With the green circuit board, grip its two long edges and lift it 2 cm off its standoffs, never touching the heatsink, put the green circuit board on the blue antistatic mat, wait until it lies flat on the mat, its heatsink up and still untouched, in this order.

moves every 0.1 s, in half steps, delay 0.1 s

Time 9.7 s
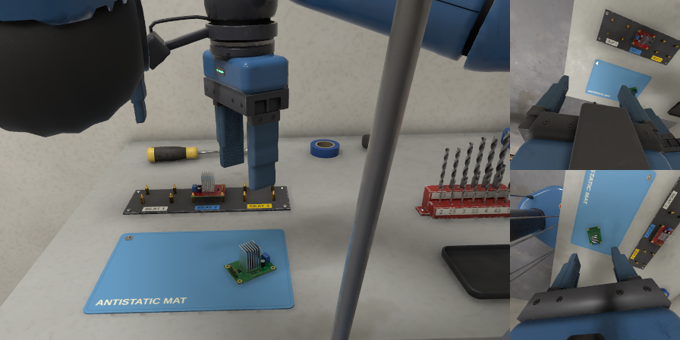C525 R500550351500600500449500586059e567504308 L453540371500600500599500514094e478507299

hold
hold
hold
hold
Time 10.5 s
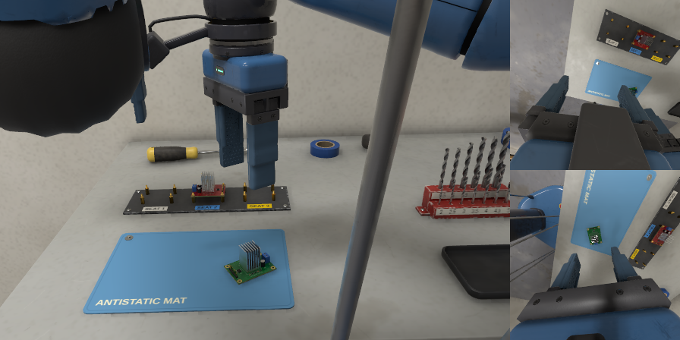C525 R500550351500600500449500586059e567504308 L453540371500600500599500514094e478507299

hold
hold
hold
hold
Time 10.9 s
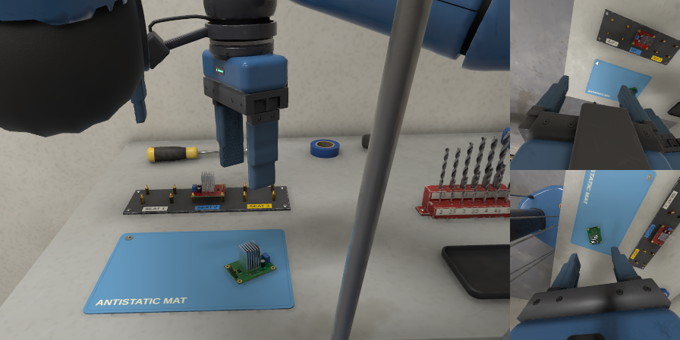C525 R500550351500600500449500586059e567504308 L453540371500600500599500514094e478507299

hold
hold
hold
hold
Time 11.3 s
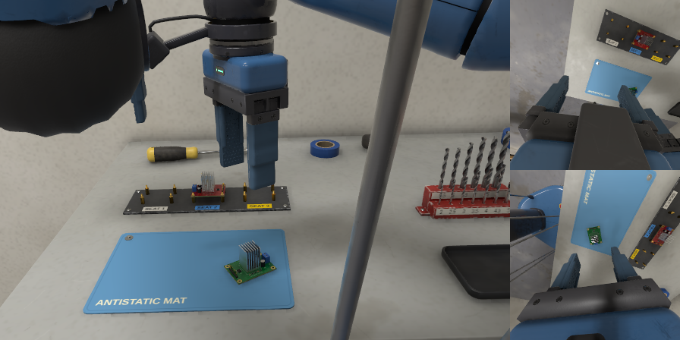C525 R500550351500600500449500586059e567504308 L453540371500600500599500514094e478507299

hold
hold
hold
hold
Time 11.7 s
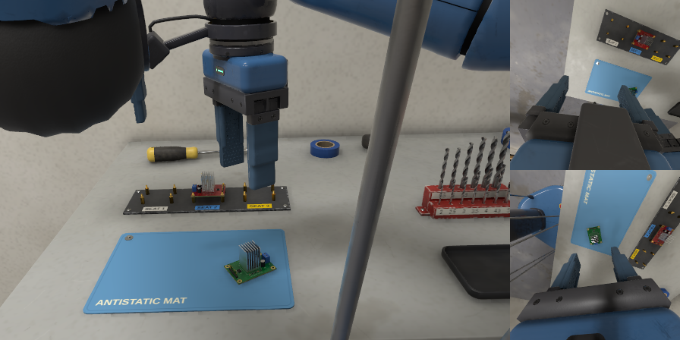C525 R500550351500600500449500586059e567504308 L453540371500600500599500514094e478507299

hold
hold
hold
hold
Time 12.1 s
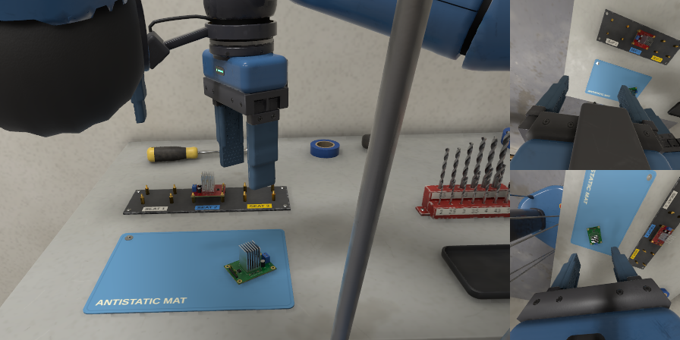C525 R500550351500600500449500586059e567504308 L453540371500600500599500514094e478507299

done
